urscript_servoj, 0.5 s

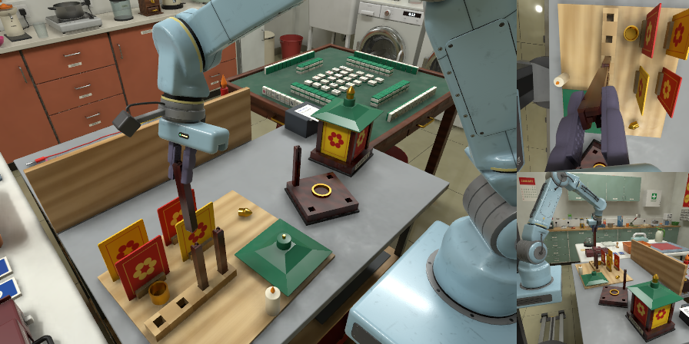R joints -47 26 -18 96 13 69 66, 456 345 333, -11 33 -94, 95 32 0, 15. Torso joints 584. Base. Camera 32 543 665, 60 -53 -60, -67 -74 -2
servoj([-0.8165, 0.4483, -0.3066, 1.6785, 0.2299, 1.2044, 1.1592])
rq_move(203)
set_torso([0.584])
set_base([0.000, 0.000, 0.0000])

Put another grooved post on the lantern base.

servoj([-0.6063, 0.3855, -0.2296, 1.6821, 0.0198, 1.4577, 0.6375])
rq_move(255)
